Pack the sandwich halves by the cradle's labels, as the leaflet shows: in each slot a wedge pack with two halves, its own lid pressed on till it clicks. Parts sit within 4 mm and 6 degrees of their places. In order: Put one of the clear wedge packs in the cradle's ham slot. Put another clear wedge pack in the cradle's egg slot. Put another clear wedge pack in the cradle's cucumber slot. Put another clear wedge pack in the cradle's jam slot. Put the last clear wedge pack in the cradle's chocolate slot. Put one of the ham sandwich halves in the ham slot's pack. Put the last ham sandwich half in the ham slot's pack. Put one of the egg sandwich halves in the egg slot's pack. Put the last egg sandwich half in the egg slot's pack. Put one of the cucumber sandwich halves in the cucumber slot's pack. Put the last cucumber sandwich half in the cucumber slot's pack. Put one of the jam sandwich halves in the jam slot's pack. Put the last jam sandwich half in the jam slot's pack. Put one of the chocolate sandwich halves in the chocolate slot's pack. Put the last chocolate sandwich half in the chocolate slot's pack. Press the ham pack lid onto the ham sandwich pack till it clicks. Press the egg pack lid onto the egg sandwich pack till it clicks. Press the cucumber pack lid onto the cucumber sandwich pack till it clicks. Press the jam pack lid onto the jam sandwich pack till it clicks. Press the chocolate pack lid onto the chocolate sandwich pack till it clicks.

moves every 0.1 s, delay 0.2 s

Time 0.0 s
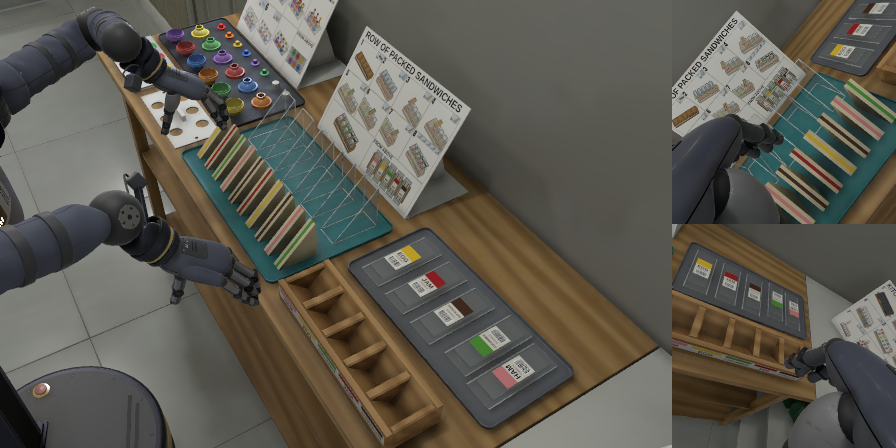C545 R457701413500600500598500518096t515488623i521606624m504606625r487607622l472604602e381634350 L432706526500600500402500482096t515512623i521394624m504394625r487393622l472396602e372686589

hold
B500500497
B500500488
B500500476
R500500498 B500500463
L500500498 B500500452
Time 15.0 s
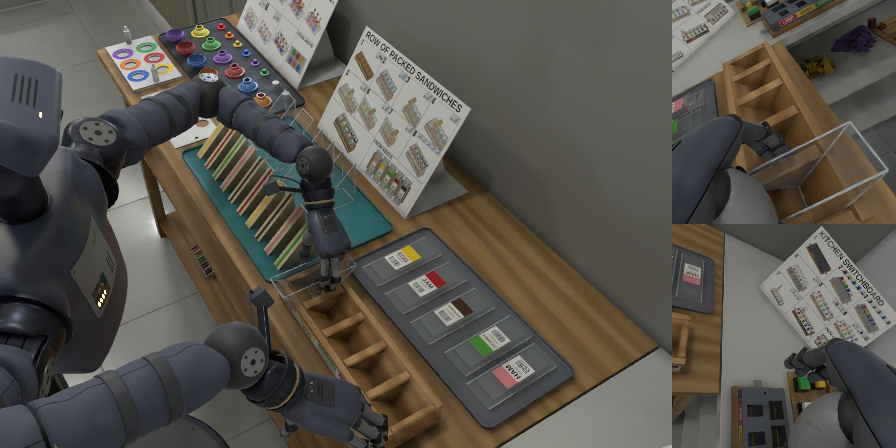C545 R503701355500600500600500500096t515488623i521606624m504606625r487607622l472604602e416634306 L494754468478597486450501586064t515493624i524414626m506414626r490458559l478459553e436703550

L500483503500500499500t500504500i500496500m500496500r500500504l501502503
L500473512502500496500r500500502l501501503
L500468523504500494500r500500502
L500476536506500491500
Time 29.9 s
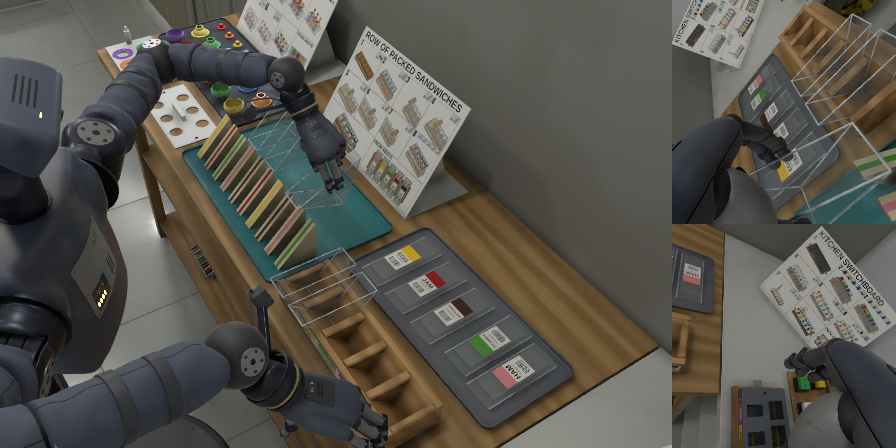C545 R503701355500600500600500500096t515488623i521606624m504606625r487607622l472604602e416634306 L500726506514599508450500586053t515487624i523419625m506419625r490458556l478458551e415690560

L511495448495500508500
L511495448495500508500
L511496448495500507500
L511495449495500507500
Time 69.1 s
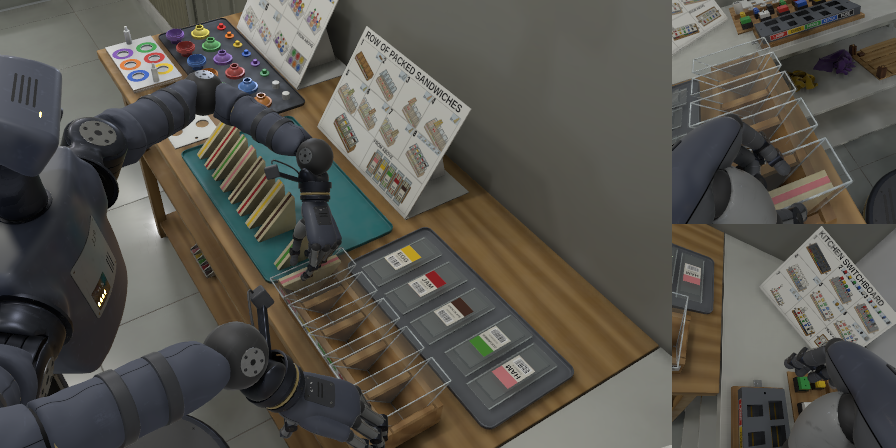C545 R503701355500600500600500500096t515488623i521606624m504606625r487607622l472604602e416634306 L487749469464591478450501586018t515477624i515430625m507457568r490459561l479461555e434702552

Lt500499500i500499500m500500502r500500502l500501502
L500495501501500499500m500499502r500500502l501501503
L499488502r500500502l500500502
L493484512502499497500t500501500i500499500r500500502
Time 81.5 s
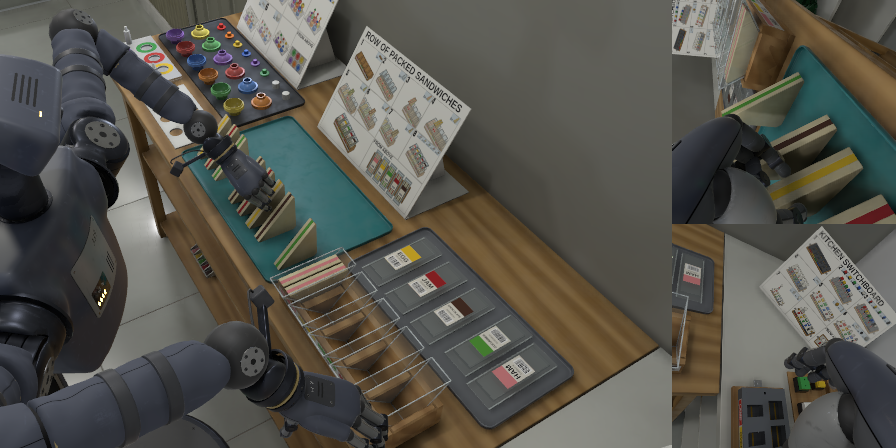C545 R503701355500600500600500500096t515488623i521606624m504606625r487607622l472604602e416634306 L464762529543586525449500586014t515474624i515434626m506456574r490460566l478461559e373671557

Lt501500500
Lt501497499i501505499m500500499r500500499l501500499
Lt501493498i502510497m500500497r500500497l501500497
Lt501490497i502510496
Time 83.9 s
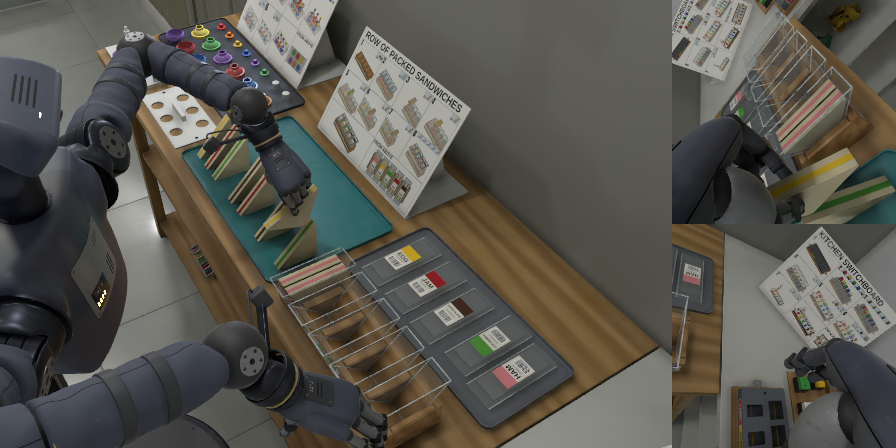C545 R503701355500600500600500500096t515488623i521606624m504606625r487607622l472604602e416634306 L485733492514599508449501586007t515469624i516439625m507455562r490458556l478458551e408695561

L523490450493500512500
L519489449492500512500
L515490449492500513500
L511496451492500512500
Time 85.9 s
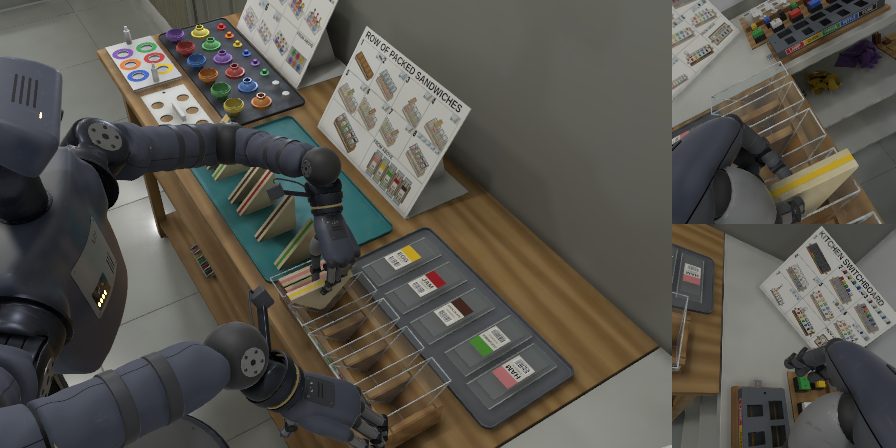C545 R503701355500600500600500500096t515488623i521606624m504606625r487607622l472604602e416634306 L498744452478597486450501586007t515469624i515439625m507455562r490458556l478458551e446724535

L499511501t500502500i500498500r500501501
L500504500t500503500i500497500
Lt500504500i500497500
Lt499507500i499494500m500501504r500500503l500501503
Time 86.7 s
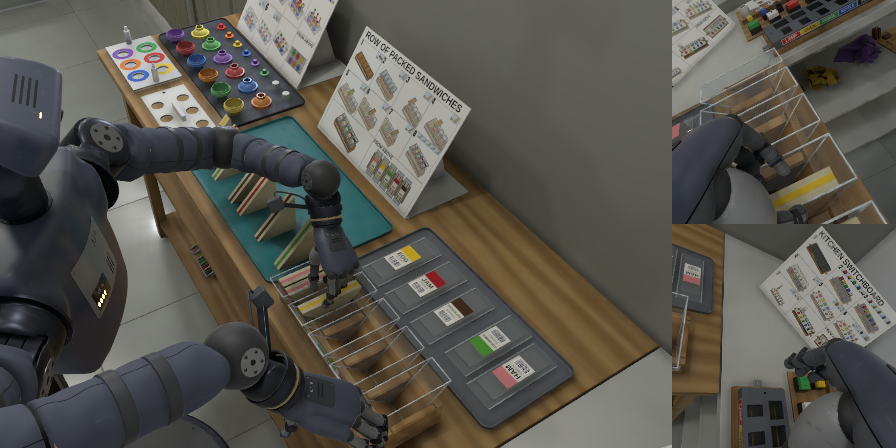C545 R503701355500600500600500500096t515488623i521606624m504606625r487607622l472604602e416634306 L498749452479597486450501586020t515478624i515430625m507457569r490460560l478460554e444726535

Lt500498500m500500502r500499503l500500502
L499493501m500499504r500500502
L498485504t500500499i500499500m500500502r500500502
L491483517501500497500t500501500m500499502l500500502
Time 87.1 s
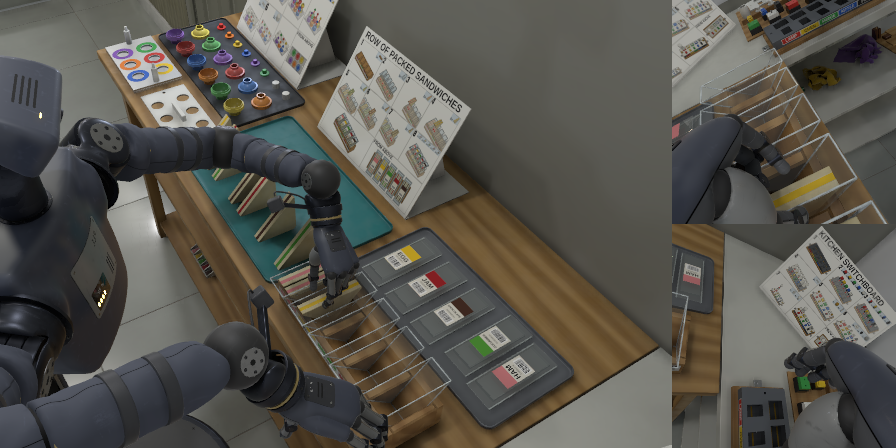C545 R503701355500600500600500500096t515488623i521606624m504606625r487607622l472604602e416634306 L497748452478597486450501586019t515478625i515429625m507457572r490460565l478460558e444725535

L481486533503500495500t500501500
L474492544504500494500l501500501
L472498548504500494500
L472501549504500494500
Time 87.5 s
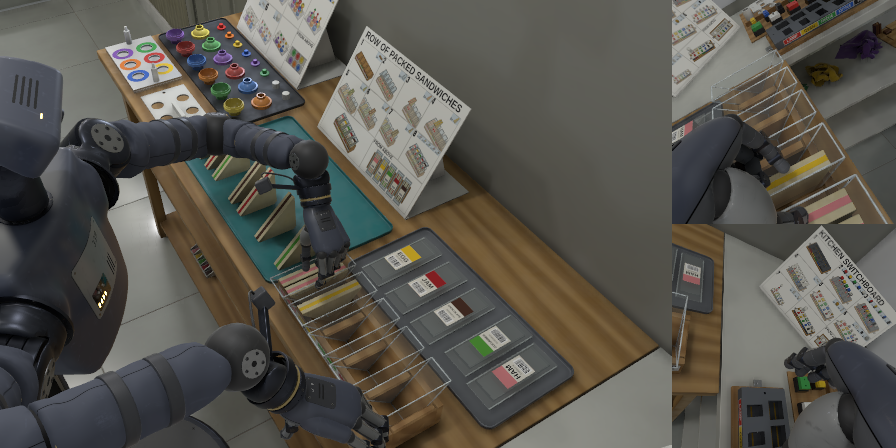C545 R503701355500600500600500500096t515488623i521606624m504606625r487607622l472604602e416634306 L491743464485598489449502586021t515478624i515428625m507456574r490460566l478460559e435719545

L473501549504500494500
L473501549504500493500
L472502548505500493500
L471502548505500494500e448409509
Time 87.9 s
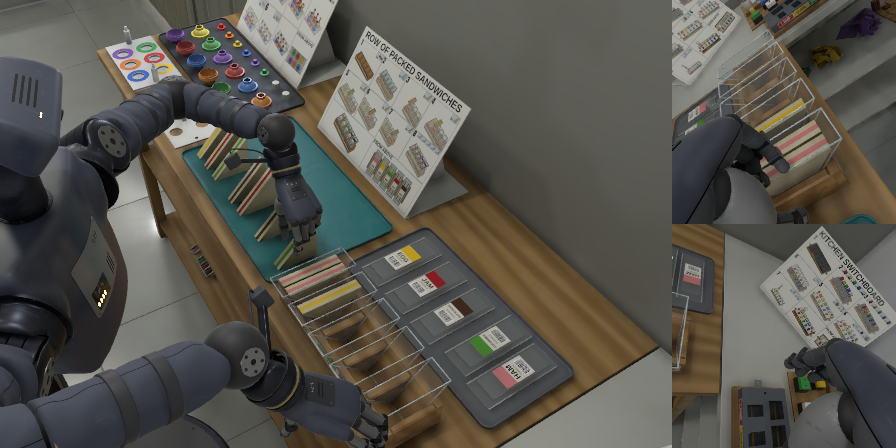C545 R503701355500600500600500500096t515488623i521606624m504606625r487607622l472604602e416634306 L480743486495600495449502586021t515478624i515428625m507456574r490460566l479460559e410702560

L472501548504501494500e456409495
L474500550504500493500e457429487
L473502551505499493500
L473501551505499493500
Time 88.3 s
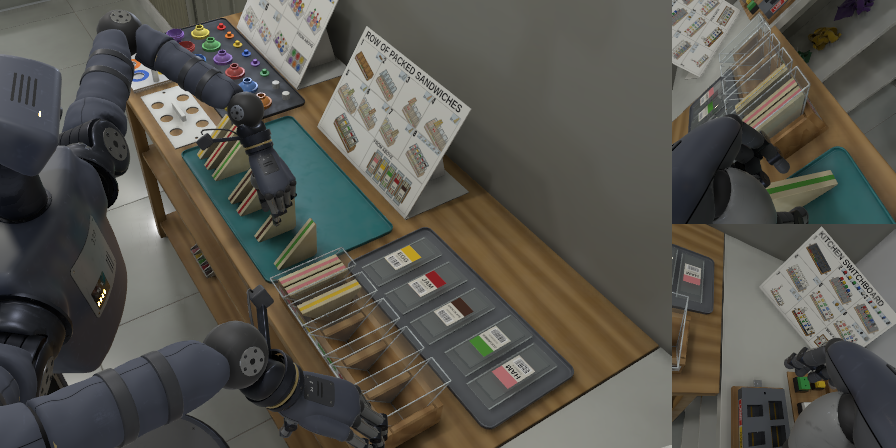C545 R503701355500600500600500500096t515488623i521606624m504606625r487607622l472604602e416634306 L468744507505600501450501587021t515478624i515428625m507456574r490460566l479460559e390666559

L472502550504500494500
L472502549504501494500
L472502550505501494500
L472502549505500494500
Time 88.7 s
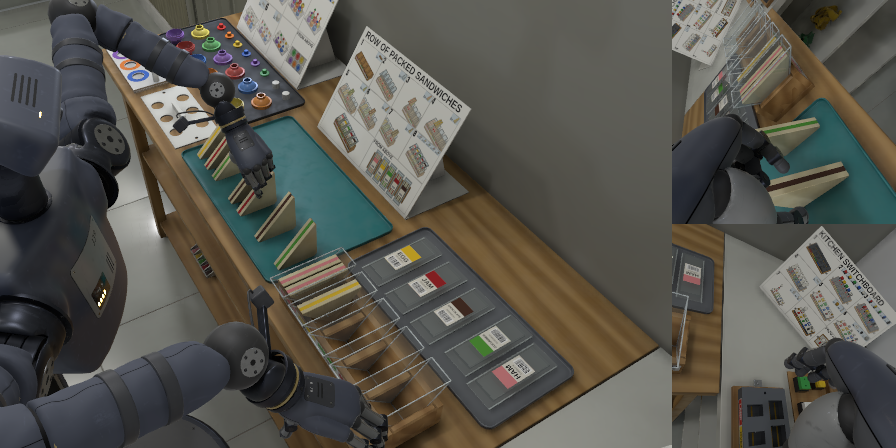C545 R503701355500600500600500500096t515488623i521606624m504606625r487607622l472604602e416634306 L457744529516599507449502586021t515478624i515428625m507456574r490460566l479460559e371659553

L472502549505500494500
L472502549505501493500e473508488
L472502549505500493500e473517489
L473502549505500494500e475522491
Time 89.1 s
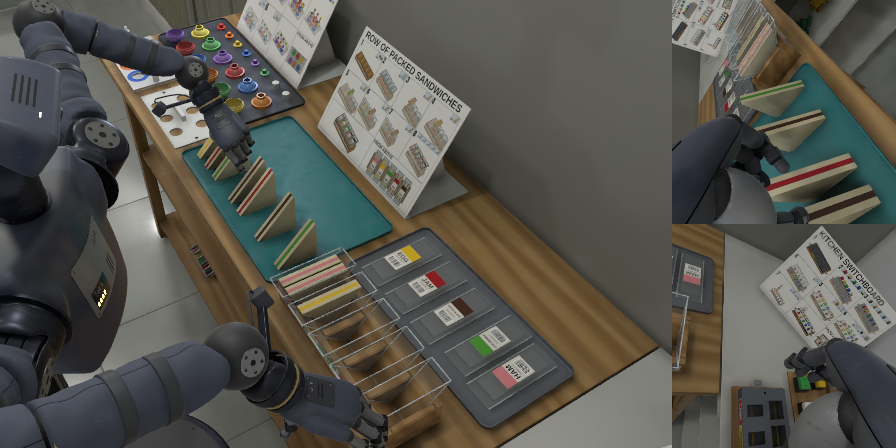C545 R503701355500600500600500500096t515488623i521606624m504606625r487607622l472604602e416634306 L445745550526596514450501586021t515478624i515428625m507456574r490460566l479460559e357662548

L473502549504500494500e481521493
L472502549504500494500
L473502549505500494500e487527496
L475505548505500494500
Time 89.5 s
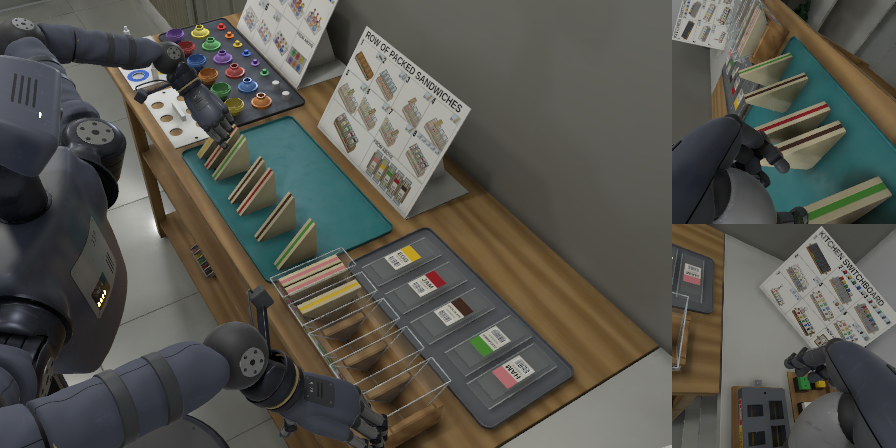C545 R503701355500600500600500500096t515488623i521606624m504606625r487607622l472604602e416634306 L434746572535591519449501586021t515478624i515428625m507456574r490460566l479460559e348671544

L476509545504500494500e498527502
L485513532503500496500e501526503
L495516516e503521504
L501512505
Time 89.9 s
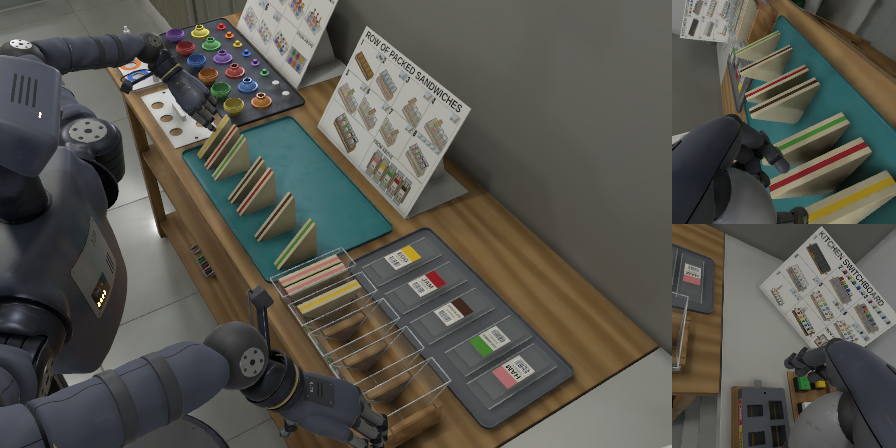C545 R503701355500600500600500500096t515488623i521606624m504606625r487607622l472604602e416634306 L425749590543587524450501586021t515478624i515428625m507456574r490460566l479460559e346683545

hold
hold
hold
L500505501
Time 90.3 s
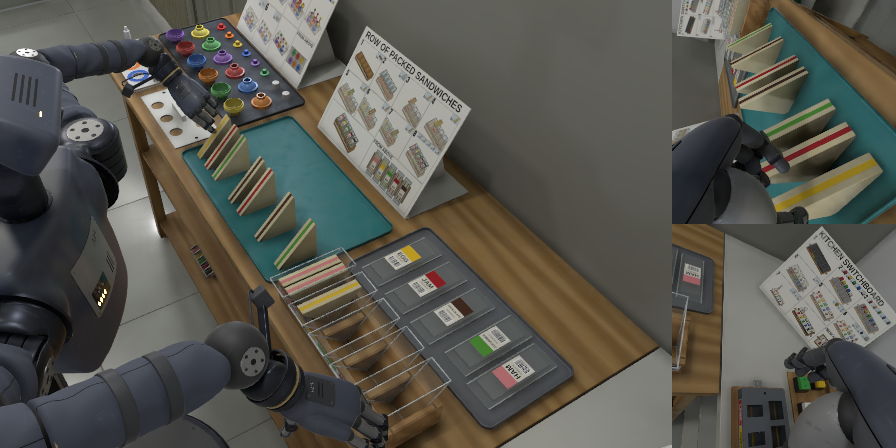C545 R503701355500600500600500500096t515488623i521606624m504606625r487607622l472604602e416634306 L425752591543587525450500586021t515478624i515428625m507456574r490460566l479460559e347686545

L501511502501499500500
L503518502
L504521502t500496500i500504500
L503518502t500495500
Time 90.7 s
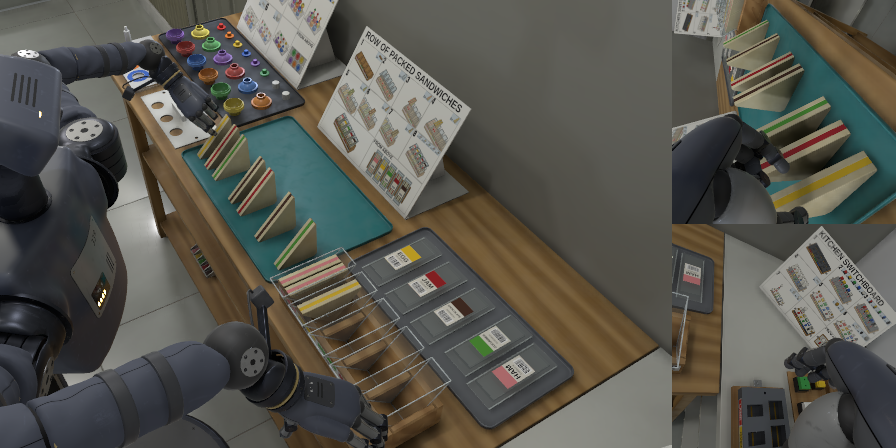C545 R503701355500600500600500500096t515488623i521606624m504606625r487607622l472604602e416634306 L425757592543587526449500586021t515478624i515428625m507456574r490460566l479460559e348688546

L502513502t500495500i500504500
L501507500t500496500i500504500
Lt500496500i500504500
Lt500498500i500502500
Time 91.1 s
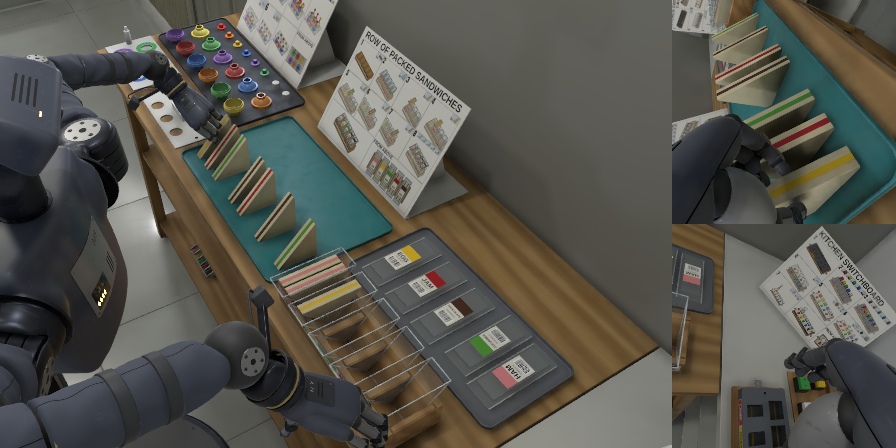C545 R503701355500600500600500500096t515488623i521606624m504606625r487607622l472604602e416634306 L427763593543587526449500586013t515473624i516433625m507456574r490460566l479460559e350691547

Lt500494498i500506498m500500498r500500498l500500499
Lt501490497i501510497m500500497r500500497l500500497
Lt501489497i501510497m500500497
Lm500500497r500500497l501500498
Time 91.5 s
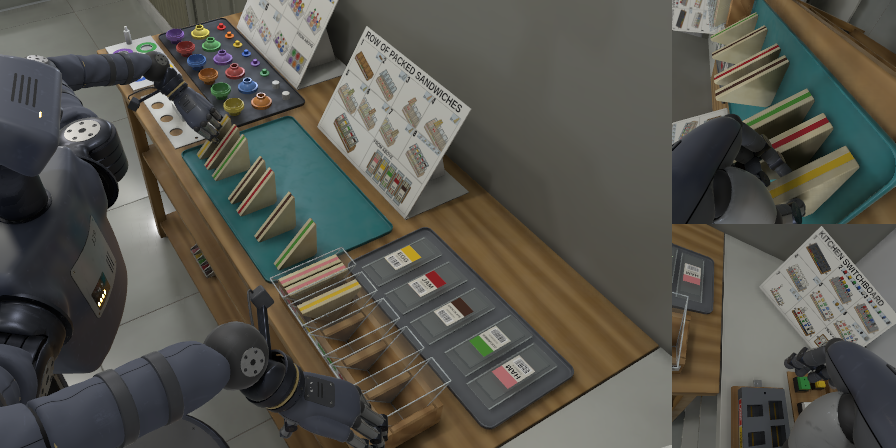C545 R503701355500600500600500500096t515488623i521606624m504606625r487607622l472604602e416634306 L427763593543587526449500586009t515470624i515436625m507456573r490460564l479460558e350691547

Lm500500497r500500497l501499498
Li501509498m500500497l501499498
Lm500500497r500500497l500500498
L499499500m500500497l500500498
L495494497t500491498i501509498m500500497r500499497l500500498
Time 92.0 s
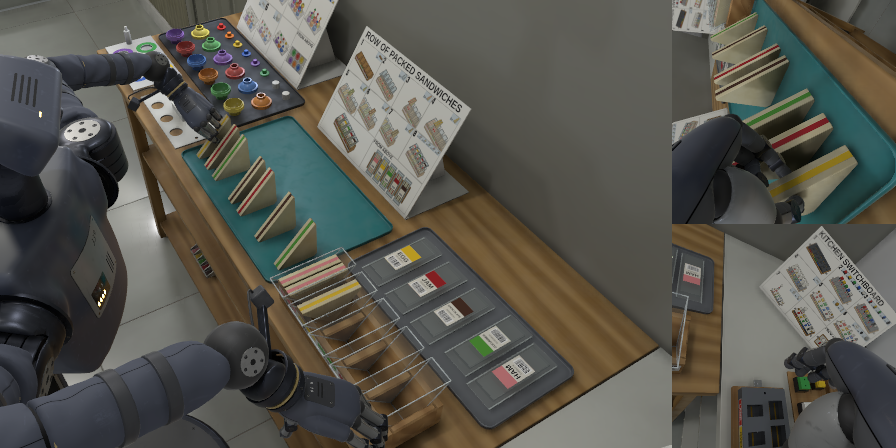C545 R503701355500600500600500500096t515488623i521606624m504606625r487607622l472604602e416634306 L427763593543587526449500586007t516468624i515437625m507456569r490460561l479459555e350691547

L489487493
L481476487i502510497m500500497r500499498l500499498
L475468480t501490498r500499498
L481465470499500502500e475473476
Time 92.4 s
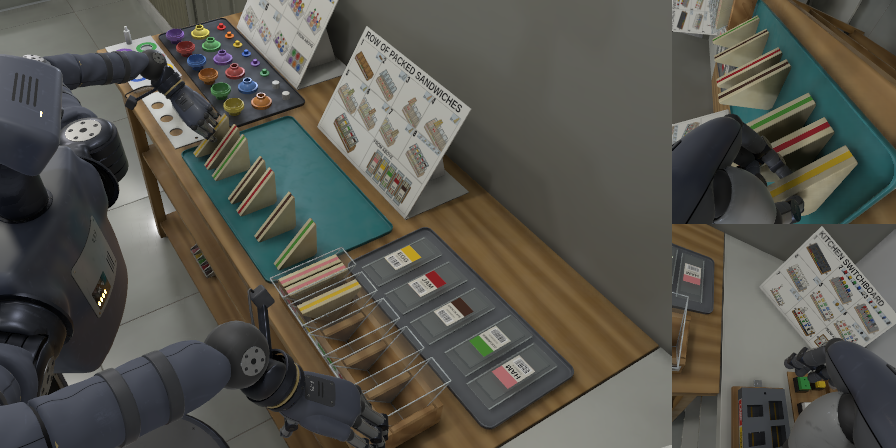C545 R503701355500600500600500500096t515488623i521606624m504606625r487607622l472604602e416634306 L423759591543587526449499586006t515468624i515438625m507456565r490459558l479459553e345688544

L492468461497500504500
L509478456496500505500t500489497m500499499r499498499
L523487455496500505500
L530492454496500506500e507478503
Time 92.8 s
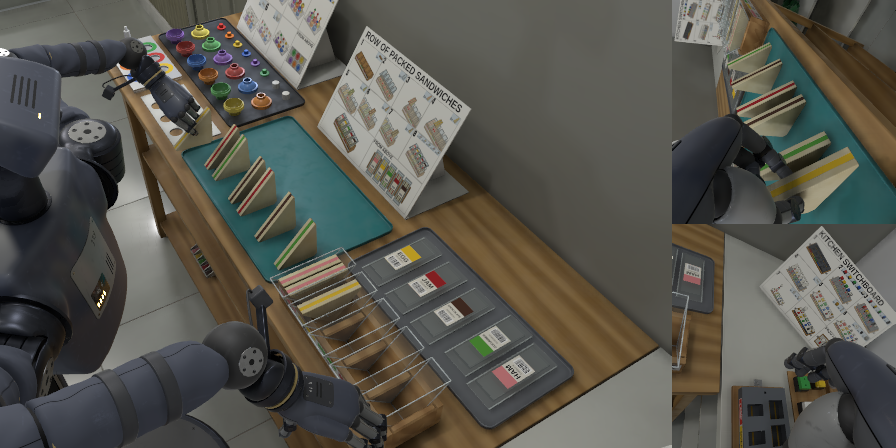C545 R503701355500600500600500500096t515488623i521606624m504606625r487607622l472604602e416634306 L417745577539589524449499586006t515468624i516438625m507456563r490459556l478459551e336677535

L531494455496500506500e513477508
L531494454495500506500
L531494454495500506500
L531494455496500506500
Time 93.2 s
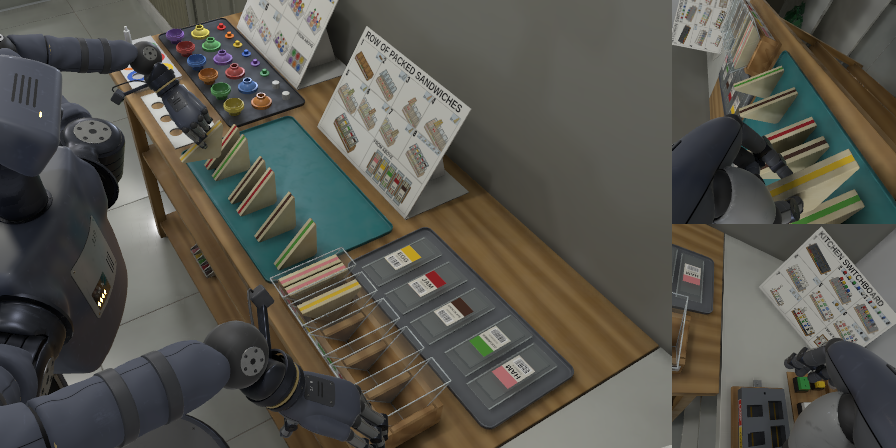C545 R503701355500600500600500500096t515488623i521606624m504606625r487607622l472604602e416634306 L429742557531593519449499586006t514468624i516438625m507455562r490457556l478458551e341668537

L531494455496501506500
L532494455496500506500t502490497
L532494455496500506500
L531495454496500506500e541491521
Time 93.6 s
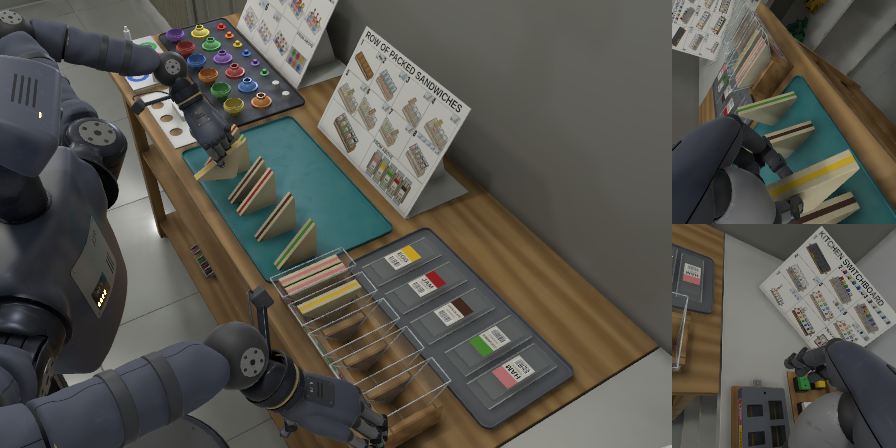C545 R503701355500600500600500500096t515488623i521606624m504606625r487607622l472604602e416634306 L442739537521597514449499586006t514468624i516438625m507455562r490457556l478458551e352661545

L531495454495500506500e545495521
L531494455495500506500
L531494455496500506500
L531494455496500506500
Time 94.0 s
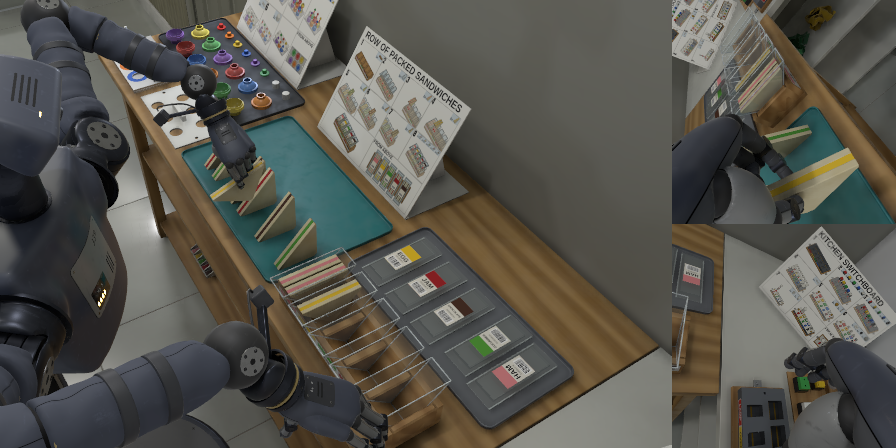C545 R503701355500600500600500500096t515488623i521606624m504606625r487607622l472604602e416634306 L455737517511599508449499586006t515468624i516438625m507455562r490457556l478458551e372659554

L532495455496500506500
L531495456496500506500
L529494458496499505500
L530494458496499505500e563582494
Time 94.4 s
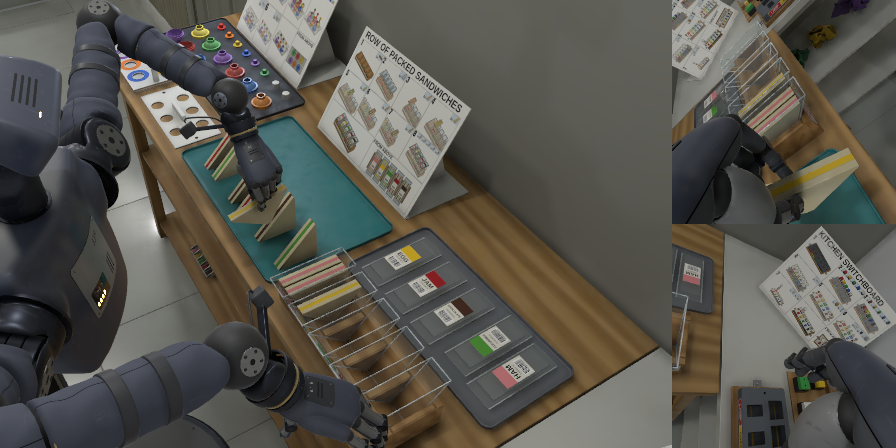C545 R503701355500600500600500500096t515488623i521606624m504606625r487607622l472604602e416634306 L468735497502600503450498587006t515468624i516438625m507455562r490457556l478458551e396678562

L531494456496499506500
L532493453496500506500
L531494452496500506500
L531495453496500506500
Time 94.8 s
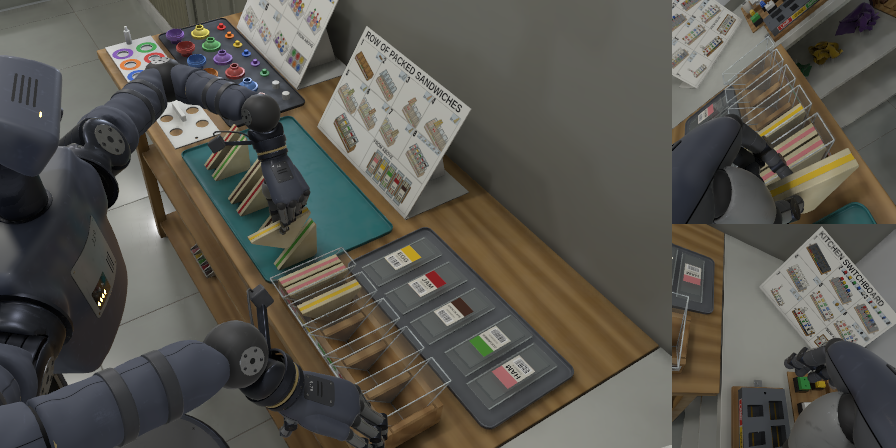C545 R503701356500600500600500500096t515488623i521606624m504606625r487607622l472604602e416634306 L480733479493600497449499586006t515468624i516438625m507455562r490457556l478458551e424708555

L531495454496500506500
L530495456496500506500
L528496458496500505500
L521502469497500503500
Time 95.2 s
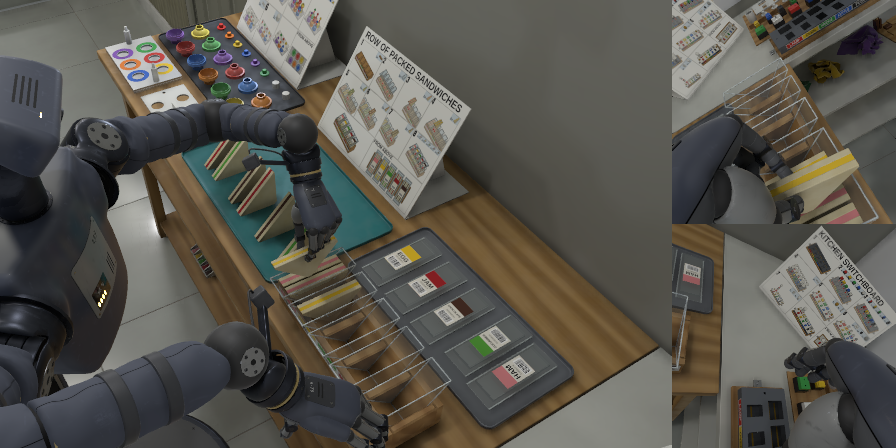C545 R503701355500600500600500500096t515488623i521606624m504606625r487607622l472604602e416634306 L494730458483598491449499586006t515468624i516438625m507455562r490457556l478458551e447716538

L511509483498500502500
L503510495
hold
hold
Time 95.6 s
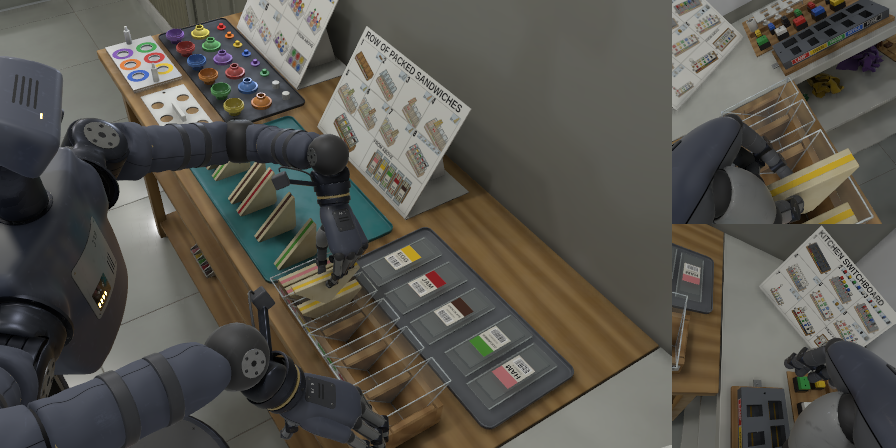C545 R503701355500600500600500500096t515488623i521606624m504606625r487607622l472604602e416634306 L501732447477597488449499586006t515468624i516438625m507455562r490457556l478458551e454719529

hold
L501504499500499499500
L501508499500498500500
L501511499
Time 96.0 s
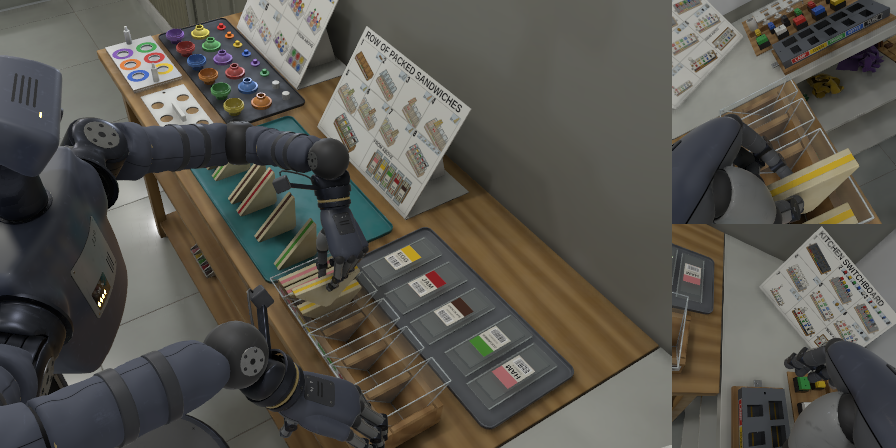C545 R503701355500600500600500500096t515488623i521606624m504606625r487607622l472604602e416634306 L501733447478597487449499586006t515468624i516438625m507455562r490457556l478458551e454719530

L501514498
L501522498
L500527500t502492498i501507498
L499526501t501497499i500502499
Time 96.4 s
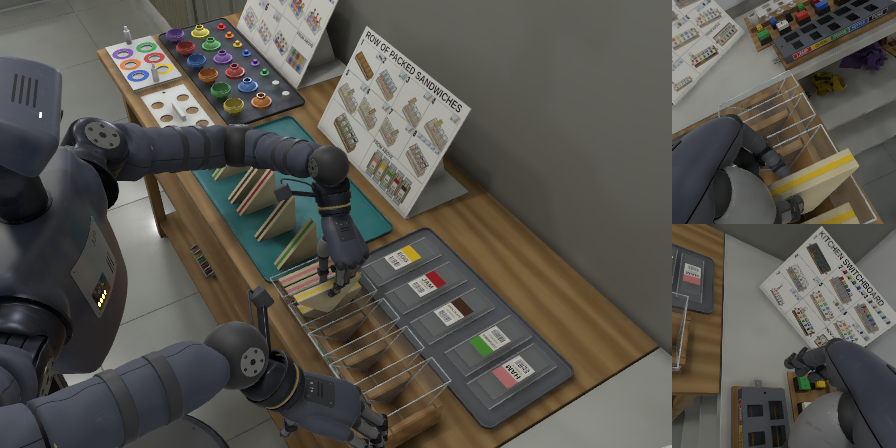C545 R503701355500600500600500500096t515488623i521606624m504606625r487607622l472604602e416634306 L501739446478597487448499585006t515468624i516438625m507455562r490457556l478458551e452722529

L499520501t500501500i500499500
L499511500t499502500i500498500
Lt499503500i500497500
L500501500t500504500i500496500
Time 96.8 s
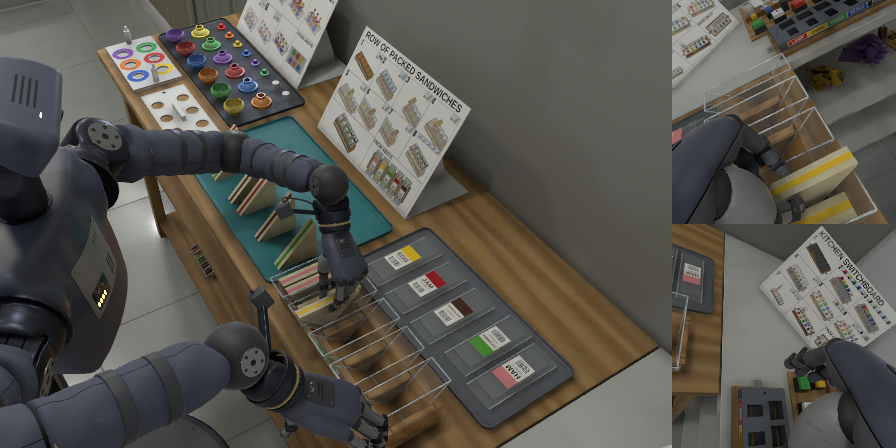C545 R503701355500600500600500500096t515488623i521606624m504606625r487607622l472604602e416634306 L501749446478597487448499585008t515469624i516436625m507455562r490457556l478458551e450726530

Lt500507500i500493500m500501505r500502504l500501502
Li499493500m500502507r500501504l501502505
Li499497500m499501508r500502507l500501504
Lt500501500m499500506
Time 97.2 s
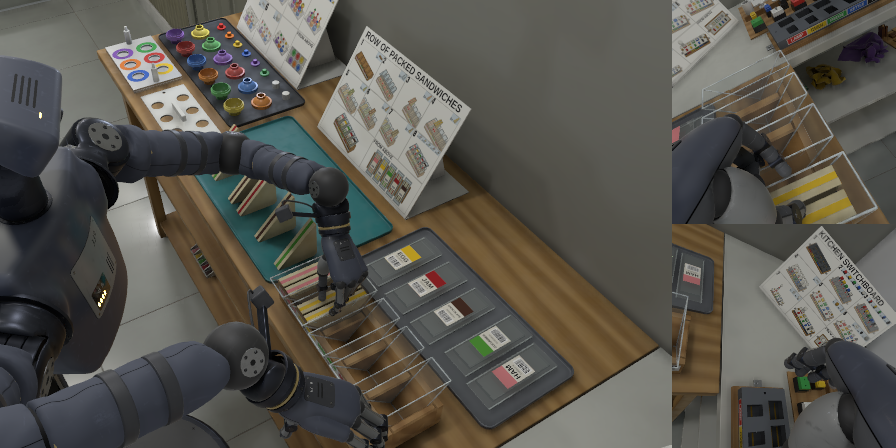C545 R503701355500600500600500500096t515488623i521606624m504606625r487607622l472604602e416634306 L501749446478597487448499585017t515475624i516431625m507456565r490458558l478459552e449726530

Lm500500505r500500503l500500502
L500498500m500500502r500500502
L499492501m500500502r500500502
L498486505501500498500t500501500i500500501r500500502l500500502
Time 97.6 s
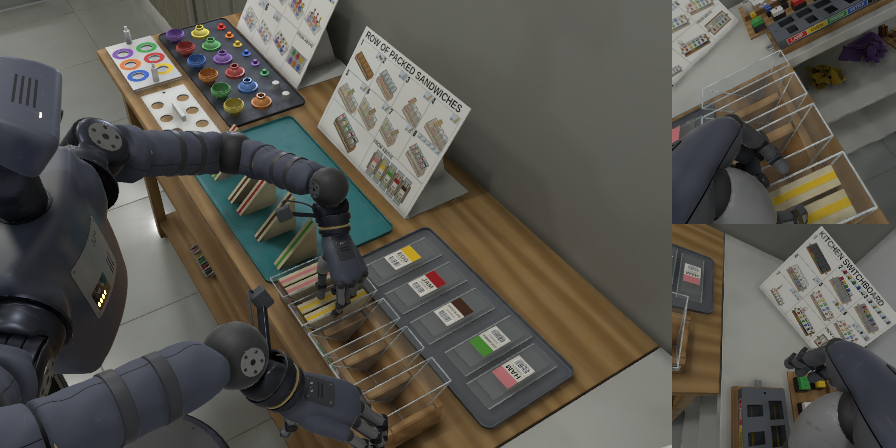C545 R503701355500600500600500500096t515488623i521606624m504606625r487607622l472604602e416634306 L501749446478597487448499585019t515477624i515428625m506457573r490459563l478460556e449726530

L492485518503500494500r500500502
L485487532506501490500
L479493542508501487500l501500501
L477500546508500486500i500500499
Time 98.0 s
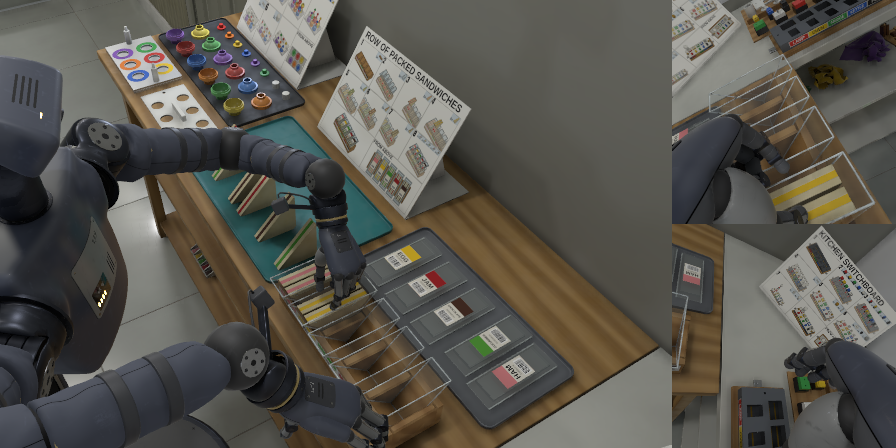C545 R503701355500600500600500500096t515488623i521606624m504606625r487607622l472604602e416634306 L499744452484598490448500585020t515478624i515428626m506457574r490460566l478460558e445722536

L477503547509500486500l501501501
L478503547509501486500
L478504547509501486500
L478505547509500486500
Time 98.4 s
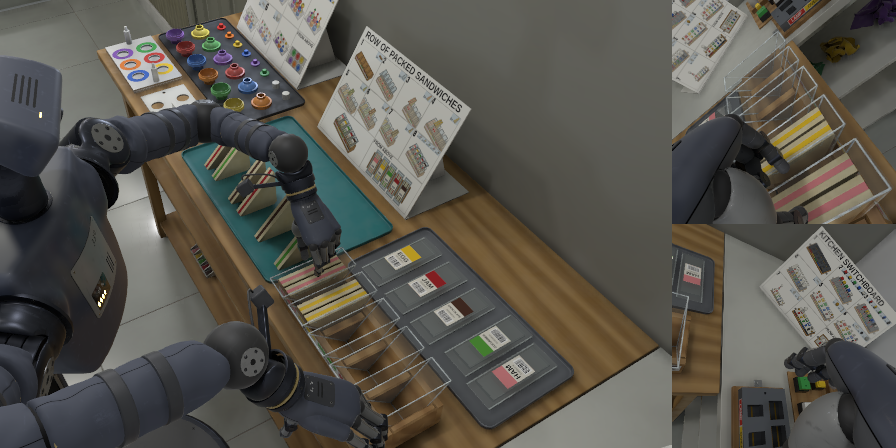C545 R503701355500600500600500500096t515488623i521606624m504606625r487607622l472604602e416634306 L491744472505600503448500586020t515478624i515428625m506457574r490460566l479461560e425713553

L480508544508500487500
L483512539507501488500
L490515525505501493500
L497515510502500497500
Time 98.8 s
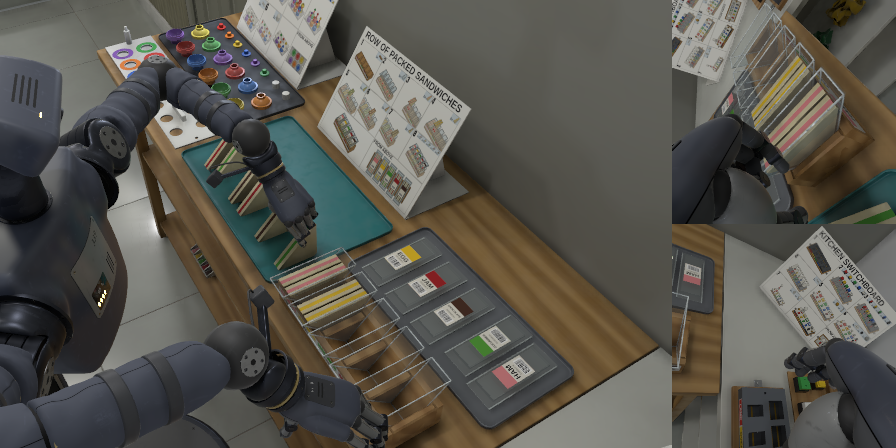C545 R503701355500600500600500500096t515488623i521606624m504606625r487607622l472604602e416634306 L483746492525596515449500586021t515478624i515428625m506457574r490460566l479461560e402689562

L501511503
hold
hold
hold
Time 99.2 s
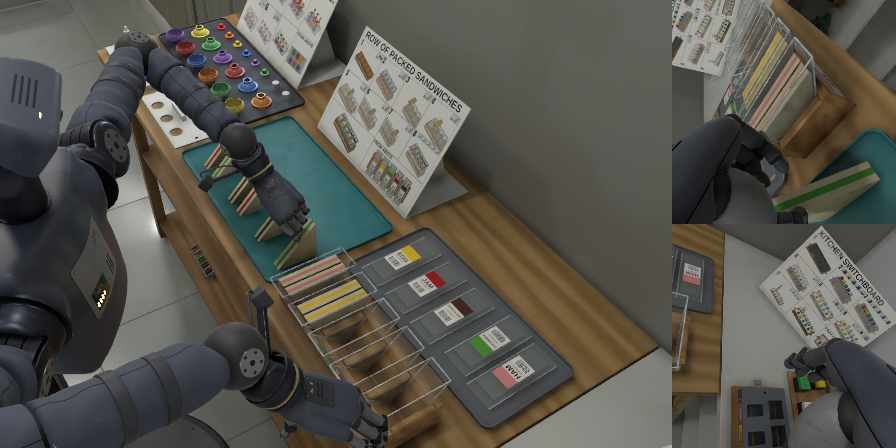C545 R503701355500600500600500500096t515488623i521606624m504606625r487607622l472604602e416634306 L482751497530594518449500586021t515478624i515428625m506457574r490460566l479461560e400685562

hold
hold
L501506500
L501512501
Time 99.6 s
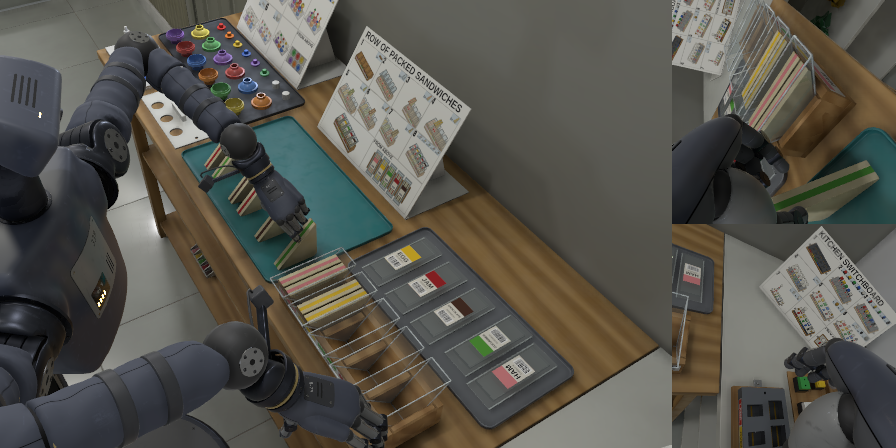C545 R503701355500600500600500500096t515488623i521606624m504606625r487607622l472604602e416634306 L482751497530594518449500586021t515478624i515428625m506457574r490460566l479461560e400685562

L501519501500500501500
L502522502t500496500i500503500
L502520501t500495500i500509500
L502514501i500504500
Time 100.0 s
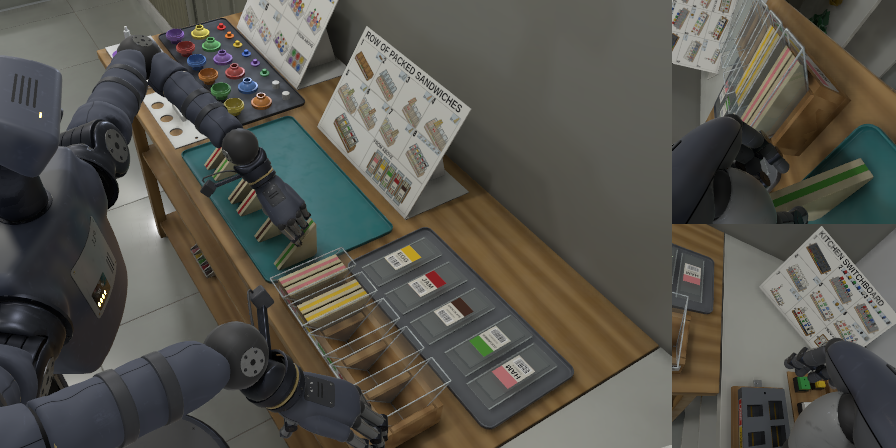C545 R503701355500600500600500500096t515488623i521606624m504606625r487607622l472604602e416634306 L482757497529594517449500586020t515478624i515428625m506457574r490460566l479461560e402690562

L501507500t500496500i500504500
Lt500496500i500503500
Lt500498500r500500499
Lt501494498i501507498m500500498r500500497l500499498
